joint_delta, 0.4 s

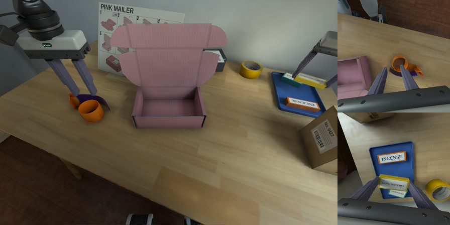R joints 98 50 -92 42 84 -85 27, 599 -563 93, 18 -13 -98, 59 81 0, 98. L joints 128 45 -123 95 115 -84 41, 476 265 138, 0 0 -100, 0 100 0, 44. Torso joints 210. Base. Head 0 50. Camera 147 0 425, 64 0 -77, 0 -100 0

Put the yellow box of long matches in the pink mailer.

R522503507510491469503498 L499501499502499502501500
